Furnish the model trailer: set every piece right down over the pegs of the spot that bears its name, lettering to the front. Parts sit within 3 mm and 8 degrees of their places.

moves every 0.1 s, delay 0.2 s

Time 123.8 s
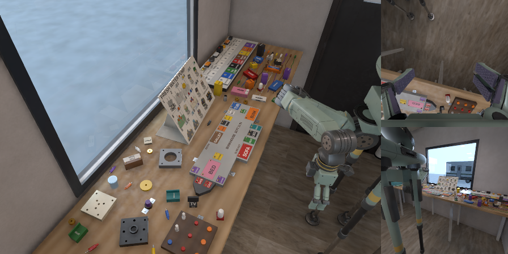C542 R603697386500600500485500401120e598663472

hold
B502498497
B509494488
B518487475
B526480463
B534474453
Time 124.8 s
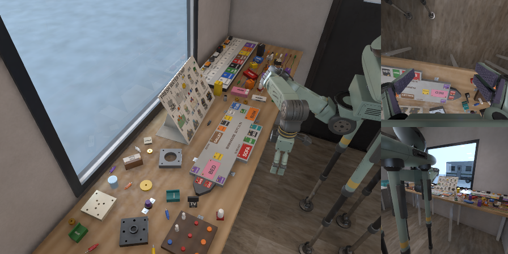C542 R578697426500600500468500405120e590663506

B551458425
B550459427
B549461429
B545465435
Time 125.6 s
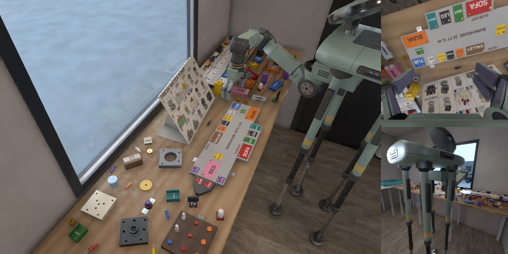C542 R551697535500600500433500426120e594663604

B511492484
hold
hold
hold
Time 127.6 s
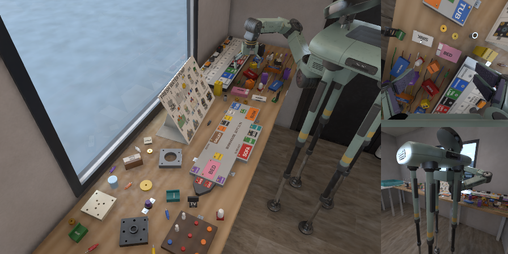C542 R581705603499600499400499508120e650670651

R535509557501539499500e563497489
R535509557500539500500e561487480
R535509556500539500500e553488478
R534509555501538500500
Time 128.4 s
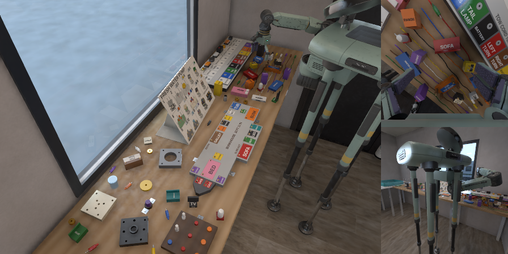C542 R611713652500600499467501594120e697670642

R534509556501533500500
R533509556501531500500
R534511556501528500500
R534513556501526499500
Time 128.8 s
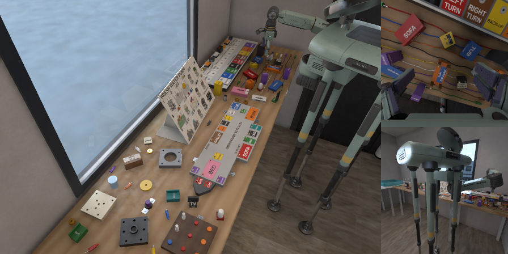C542 R625717676499600500517501599120e705671638

R531517552501522499500
R527521546501517500460
R517523530501510500460
R508522516501504500460
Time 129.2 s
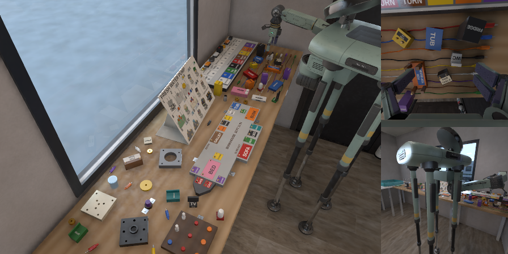C542 R640724699500600499551501586120e706674638

R501514506501500499460
R499505502501500500460
R498500500501500500460
R499500500500500500460
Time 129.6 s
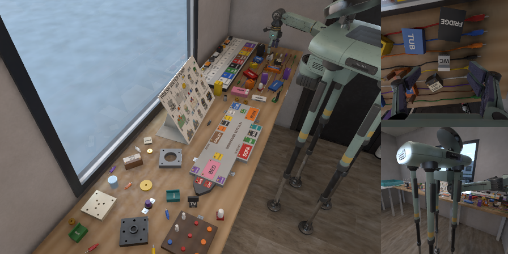C542 R643731706500600500557500582096e705678640

R499500500500499500466
hold
R500500500500500500500
hold
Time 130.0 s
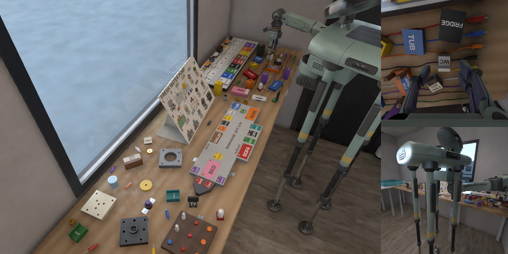C542 R643731706500600500557500582059e705678640

hold
R499514499500500500494
R499527499500501500500
R500531500
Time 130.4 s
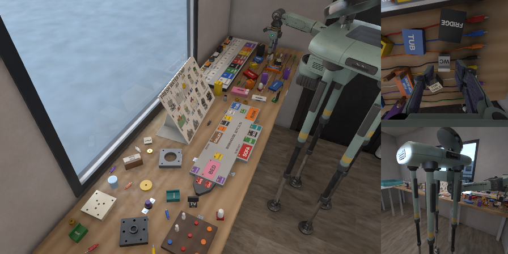C542 R643731706500600500557500582047e705678640

R500526500
R500515500
R500505500
hold
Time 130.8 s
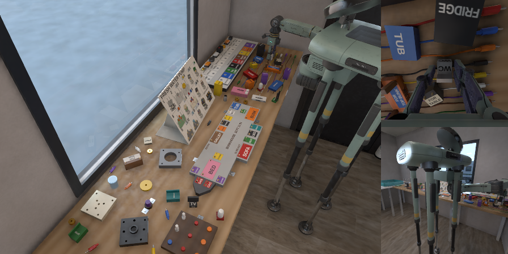C542 R643744705500600500558500582042e706684641

R500500499500500500481
hold
hold
hold
hold
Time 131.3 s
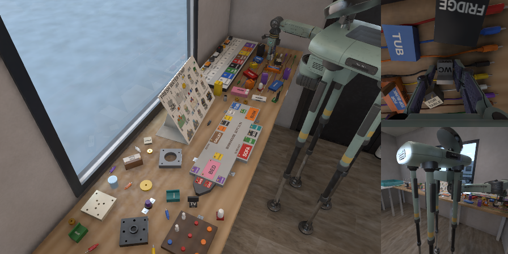C542 R643744705500600500558500582037e707684641

hold
hold
hold
R500486500
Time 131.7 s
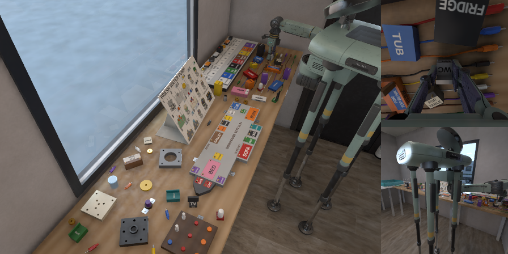C542 R643744705500600500558500582031e707684641

R500471500
R498462497500499500500
R495461492500497500500
R486469476500491500500
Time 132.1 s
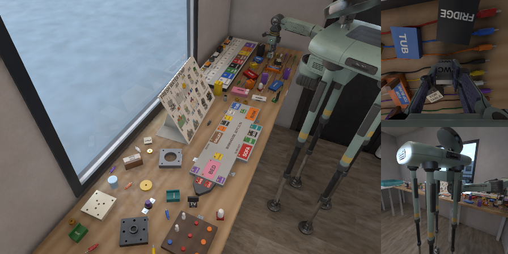C542 R643738705500600500558500582031e706681641

R477478459500484500500
R471488449500478499500
R468494444499474500500
R468499443499470500500
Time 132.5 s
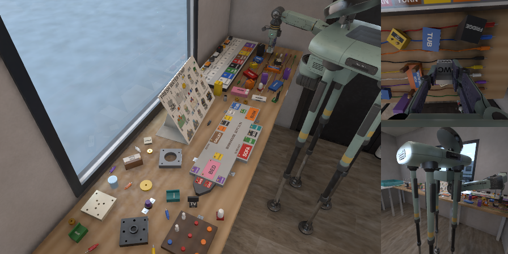C542 R637724695500600501546499589031e707674638

R467500442499467500500
R467500442499464500500
R467501442498462500500
R467501443498460500500
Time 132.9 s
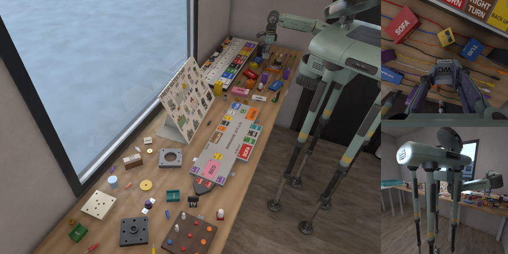C542 R624723671500600501504499600031e707673637

R466501442499458500500
R466501441499457500500
R466500442499457500500
R466500441499456501500
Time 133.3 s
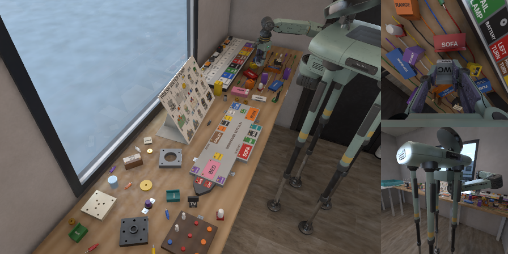C542 R610723646500600501448499585031e699674643

R466501442499457500500
R466501442499457500500
R466500442499457500500
R467500441499457501500
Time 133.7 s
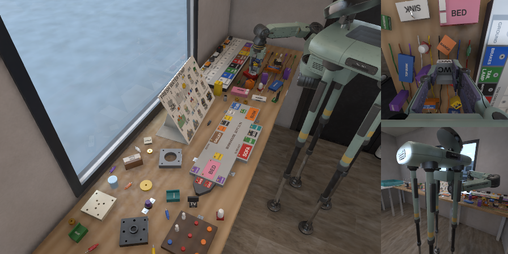C542 R596723621500600501407500538031e680675650

R467500442499459501500
R467500442499461500500
R466500442499463500500
R467501443499466500500
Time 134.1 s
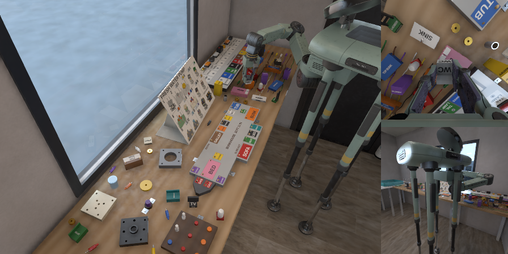C542 R582723596500600501403500475031e651675653

R467501442499467501500
R466504442499470501500
R468507445500475501500
R472514451500480501500
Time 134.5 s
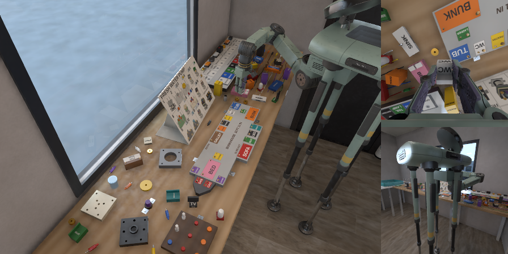C542 R568723570501600500429501429031e619675643

R478521463499486501500
R487525479
R495524494499498501500
R499516500
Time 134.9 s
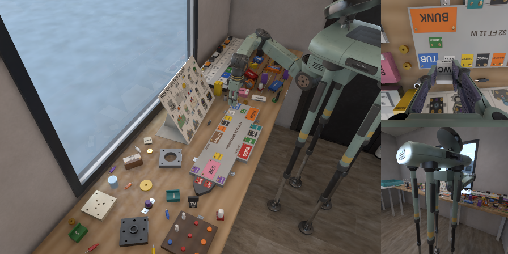C542 R557729549501600501454501411031e598677629

R500506501
hold
R500500501
hold
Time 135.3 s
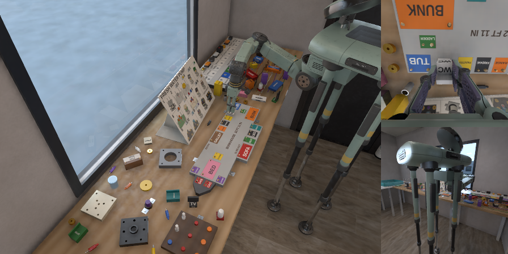C542 R556736548500600500456500410031e596680628

R500502501500501500500
R500503501
R500505501500501500500
R500505501
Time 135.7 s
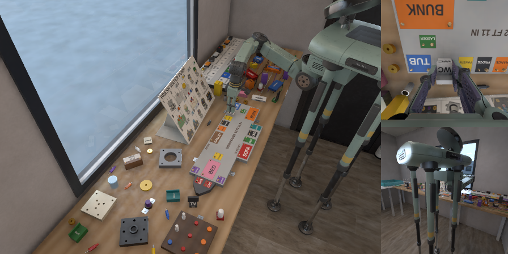C542 R556736548500600500455500411031e596680629

R500506500
R500506500
hold
hold
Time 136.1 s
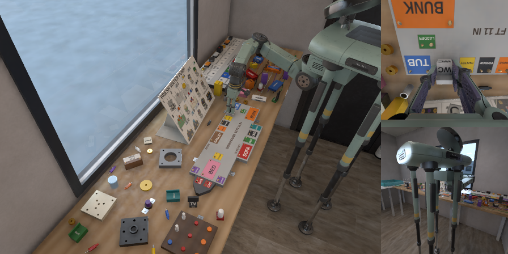C542 R556739548500600500455500411031e597681629

R500500500500500500510
R500500500500500500508
hold
hold
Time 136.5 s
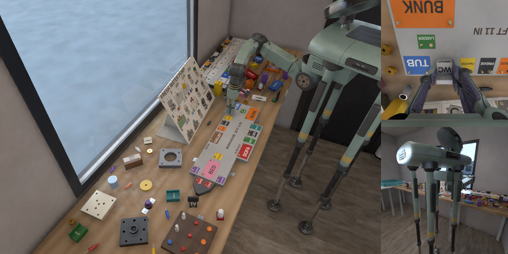C542 R556739548500600500455500411032e596682629

hold
hold
R500487500
R501473501
R504465506
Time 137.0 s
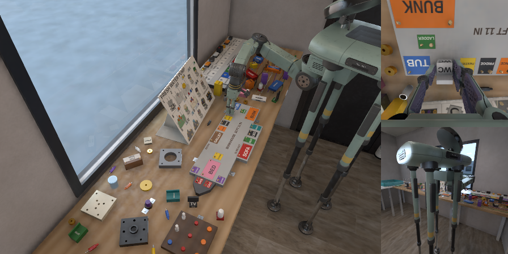C542 R556739548500600500455500411039e596682629

R509466513500502500514
R520475528500505500500
R530484542500507499500
R535492550500508499500
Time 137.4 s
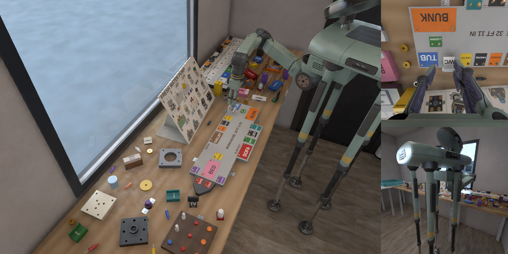C542 R559724552499600499453499412043e600676630

R538497553500510499500
R538500552501511499500
R539501554501513499500e575495523
R538501552500513499500e578494516
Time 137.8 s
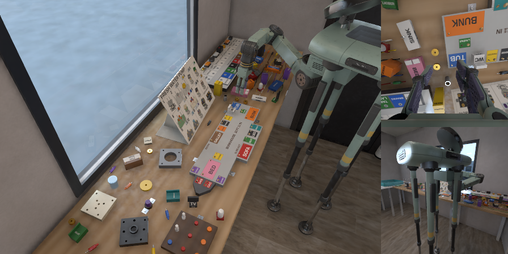C542 R574721574500600499442499419053e621677645

R539501553500514499500e577505511
R537502552500514499500e576502502
R537502553500515499500e577500494
R538501553501516499500e575498487
